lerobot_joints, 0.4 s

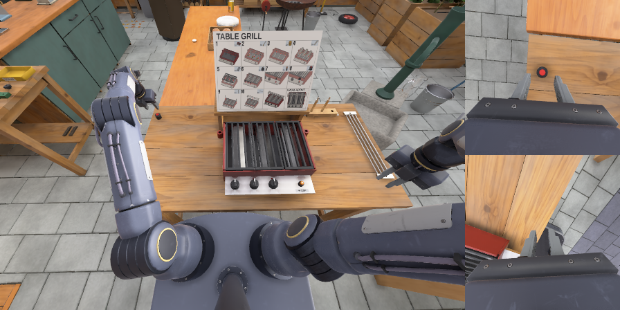R joints 43 -4 -7 106 -14 63 14, 242 -500 1012, 0 1 -100, -86 -50 -1, 22. L joints 7 62 -31 38 17 59 -26, 711 406 911, 33 0 -95, 0 -100 0, 45. Torso joints 505. Base. Camera 42 -2 1504, 53 -1 -85, -2 -100 0
{"right_j1.pos": 43.0, "right_j2.pos": -3.8, "right_j3.pos": -7.4, "right_j4.pos": 105.8, "right_j5.pos": -14.2, "right_j6.pos": 63.0, "right_j7.pos": 14.0, "right_grip.pos": 20, "left_j1.pos": 6.9, "left_j2.pos": 61.5, "left_j3.pos": -31.2, "left_j4.pos": 38.0, "left_j5.pos": 17.2, "left_j6.pos": 59.3, "left_j7.pos": -25.5, "left_grip.pos": 41, "t1.pos": 504.7, "forward.pos": 0.0, "left.pos": 0.0, "turn_left.pos": 0.0}

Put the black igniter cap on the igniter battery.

{"right_j1.pos": 43.0, "right_j2.pos": -3.8, "right_j3.pos": -7.3, "right_j4.pos": 105.8, "right_j5.pos": -14.4, "right_j6.pos": 62.9, "right_j7.pos": 14.4, "right_grip.pos": 20, "left_j1.pos": 8.1, "left_j2.pos": 63.8, "left_j3.pos": -30.7, "left_j4.pos": 33.2, "left_j5.pos": 17.4, "left_j6.pos": 60.7, "left_j7.pos": -24.9, "left_grip.pos": 41, "t1.pos": 504.7, "forward.pos": 0.0, "left.pos": 0.2, "turn_left.pos": 0.0}
